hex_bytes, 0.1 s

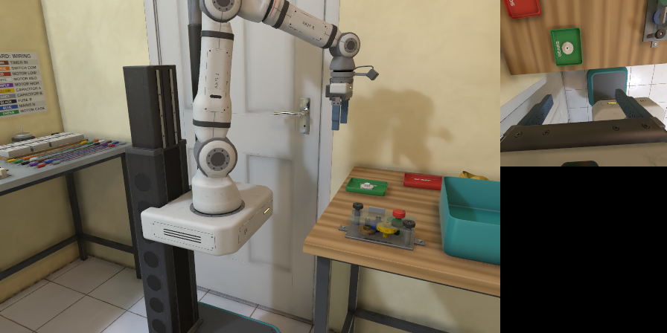R 271 194 1067, 0 100 0, -43 0 -90, 110. Base. Camera 1236, -1 29 96, 100 2 0

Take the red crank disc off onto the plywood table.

8008008008008008000008028037E7
